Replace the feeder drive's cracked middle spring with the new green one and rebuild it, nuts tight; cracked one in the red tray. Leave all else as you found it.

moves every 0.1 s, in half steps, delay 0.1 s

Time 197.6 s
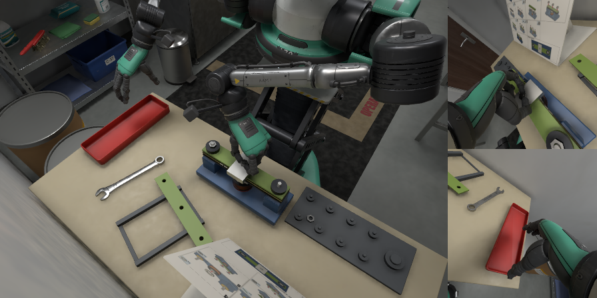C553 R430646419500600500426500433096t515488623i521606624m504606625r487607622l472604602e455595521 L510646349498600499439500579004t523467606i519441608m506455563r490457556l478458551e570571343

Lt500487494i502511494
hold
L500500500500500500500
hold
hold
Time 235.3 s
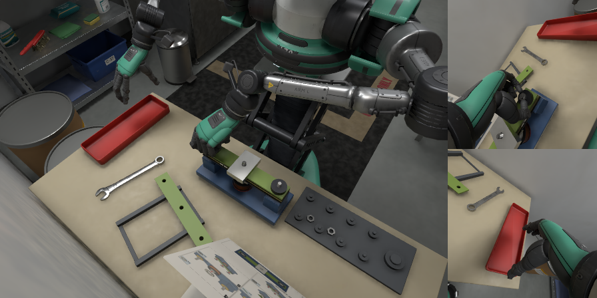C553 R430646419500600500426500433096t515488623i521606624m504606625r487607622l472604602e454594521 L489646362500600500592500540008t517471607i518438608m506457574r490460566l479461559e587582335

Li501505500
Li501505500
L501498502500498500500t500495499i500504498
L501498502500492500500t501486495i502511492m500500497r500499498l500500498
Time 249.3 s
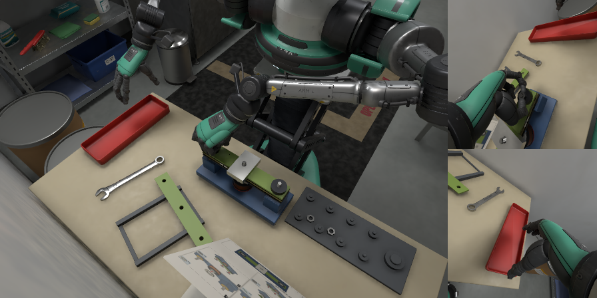C553 R430646419500600500426500433096t515488623i521606624m504606625r487607622l472604602e455595521 L489646363500600501590499543002t516466606i524442608m506456564r491459557l479460552e586576336

L498496501497384499500
L498496501497382499500t505487492r500498499l500499499e398488537
L498496501497382499500
L498498501497384499500e400498551
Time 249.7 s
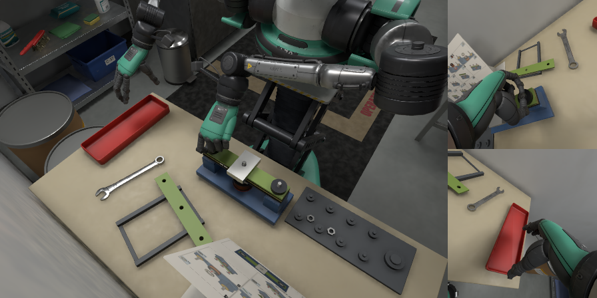C553 R430646419500600500426500433096t515488623i521606624m504606625r487607622l472604602e455594521 L490646363500600501530499596003t518467607i522442608m506455563r490458556l478458551e567574343

L496498502497384499500e412500553
L496496502497382499500
L498498501499386498500e434510547
Re500502500 L498498501499424498500
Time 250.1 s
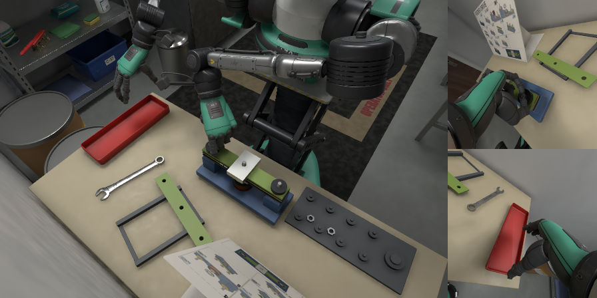C553 R430646419500600500426500433096t515488623i521606624m504606625r487607622l472604602e455594521 L490646364499600501450499587003t518467606i522442608m506455563r490457556l478458551e551576352

Le483494519
L499498498500494500500
hold
Lt504489494i499513493
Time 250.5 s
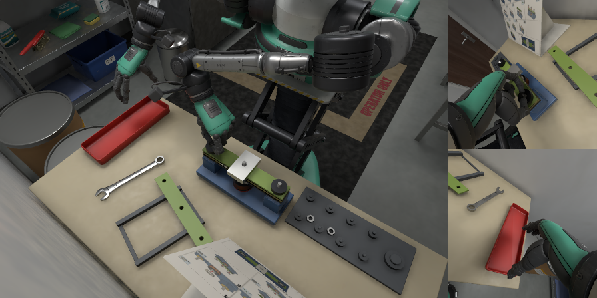C553 R430646419500600500426500433096t515488623i521606624m504606625r487607622l472604602e455595521 L490646364499600500439500579003t518467606i522442608m506455563r490457556l478458551e549575354

L497496499500502500500t502496498i499505498
L496496497500504500500t500501500i499500500
L496498497500506500500t500501500i497499500
L498498496500510500500t500502499i499499499
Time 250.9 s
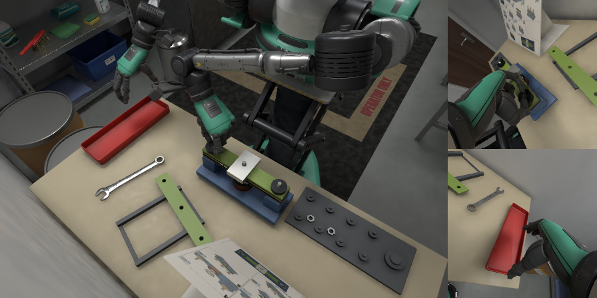C553 R430646419500600500426500433096t515488623i521606624m504606625r487607622l472604602e455595521 L490646364499600500440500580005t518468607i523440609m506455563r490457556l478458551e549575354

L498498496500546500500t500503500i500498499
L500498496500588500500t500505501i500494499m500501502r500501502l500501501e544470477
L500498496500610500500t499508501i498490500m500501506r500501504l500502504
L503498496500614500500t499504500i497493500m500501508l501502506
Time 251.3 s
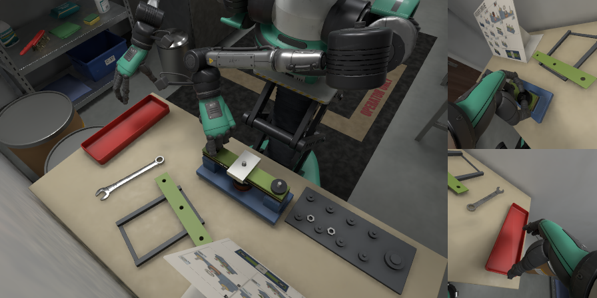C553 R430646419500600500426500433096t515488623i521606624m504606625r487607622l472604602e455595521 L489646363499600500479500598011t518472607i523436608m506456564r490458557l478459551e554572352

L501498497500616500500t499501499i496497500m500501507r500501506l500500504e586486457
L499498498500616500500m500500505l500500502
L497500499502616499500i498501500m500500503r500501505l500500502e599506457
L499500498502614499500m500499502r500501503
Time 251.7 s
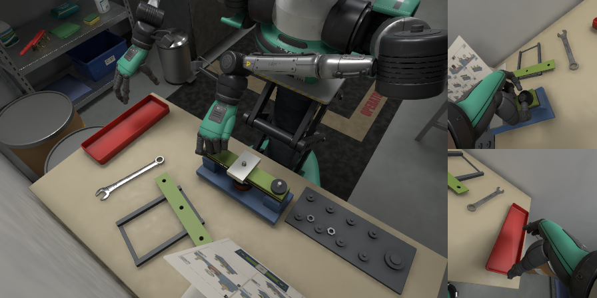C553 R430646419500600500426500433096t515488623i521606624m504606625r487607622l472604602e455595521 L489646363501600500566499575016t517475607i518431608m506457573r490459564l478460556e576570341

L499498498501606502500i499500500r500500502e582520472
L499502498501596502500l500500502e559510485
L497502499503588501500
L496498497503582501500
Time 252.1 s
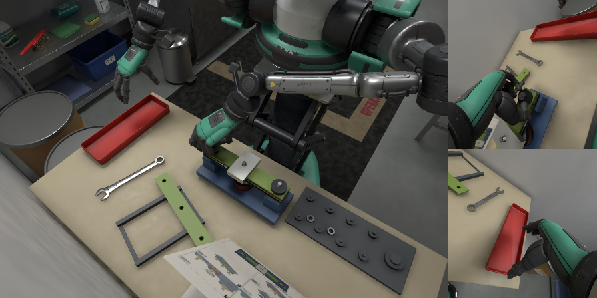C553 R430646419500600500426500433096t515488623i521606624m504606625r487607622l472604602e455594521 L489646363501600499598499520016t517475606i517431608m506456574r490460566l478460558e587572338

L495498498503578501500l501501501
L497500499503578501500e504572480
L498500501503582501500
L500502500500586500500
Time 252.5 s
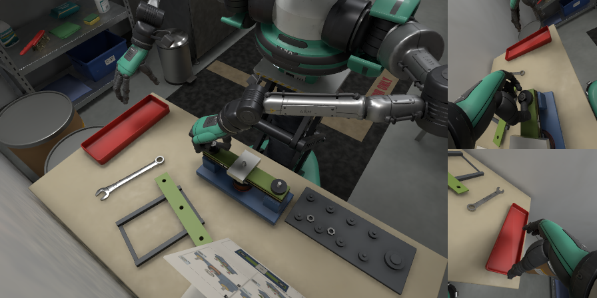C553 R430646419500600500426500433096t515488623i521606624m504606625r487607622l472604602e455595521 L489646363501600500593499464016t517475606i517431608m506456574r490460566l479461560e591581334

L498500501500594500500
L499500503500606500500e429546509
L498500505501614502500
L498500505500616500500e397520531
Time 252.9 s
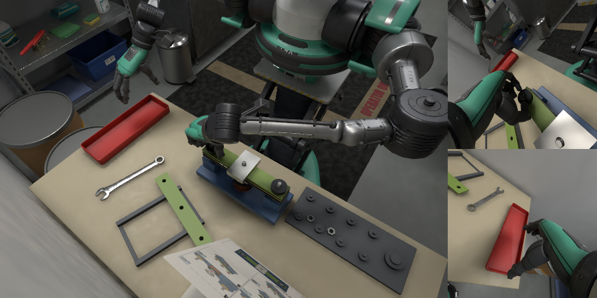C553 R430646419500600500426500433096t515488623i521606624m504606625r487607622l472604602e455594521 L488646363500600500538500408016t517475606i517431608m506456574r490460566l479461560e577595335

L500502504500616500500
L501500502500616500500e395498550
L501498502499588498500
L501498502497544499500
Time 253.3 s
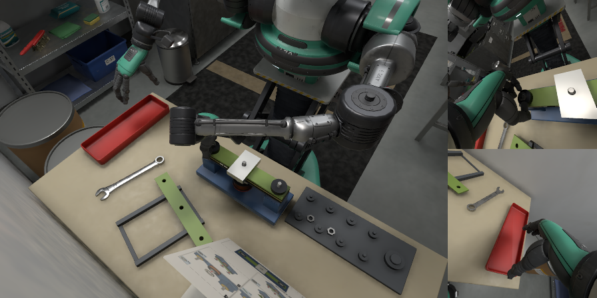C553 R430646419500600500426500433096t515488623i521606624m504606625r487607622l472604602e455595521 L488646364500600501464501407016t517475606i517431608m506456574r490460566l479461560e558596344

L502500499
hold
hold
hold
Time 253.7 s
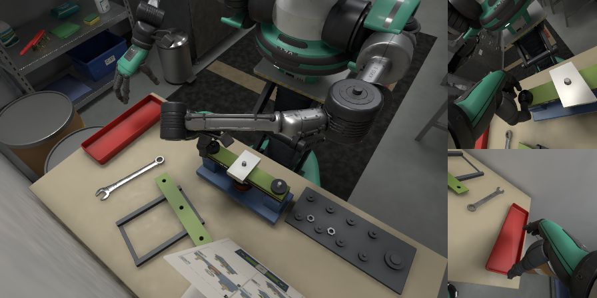C553 R430646419500600500426500433096t515488623i521606624m504606625r487607622l472604602e455595521 L489646364500600500459500409016t517475606i517431608m506456574r490460566l479461560e556596344

Lt500497500i500504500
L500500500498498501500t500495500i500505500
L502500499500496500500i500505500
L502500499500496500500i501505500
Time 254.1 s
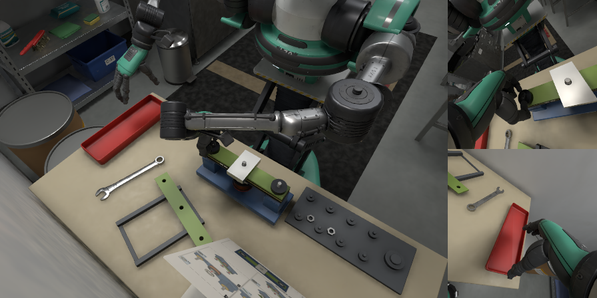C553 R430646419500600500426500433096t515488623i521606624m504606625r487607622l472604602e455595521 L488646364500600500460500408010t517471607i517436608m506456574r490460566l479461560e557596344

L500500500500496500500i501505500
Lt501499500i501505500
L500500500500496500500t501498500i500500499
L499500498500490500500t500496500
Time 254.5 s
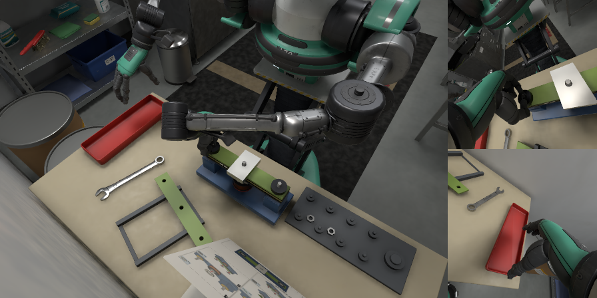C553 R430646419500600500426500433096t515488623i521606624m504606625r487607622l472604602e455595521 L488646364500600500462500408007t517469607i518439609m506456574r490460566l479461560e557596344

L501500497500452500500t500498499i500504498
L501500497500410500500t501494496i502510496m500500498r500500498l500500498e578498459
L501498497500388500500t502489494i503515493m500500497r500500497
L500498496500384500500t502488494i503514493m500500497l501500497e604482462
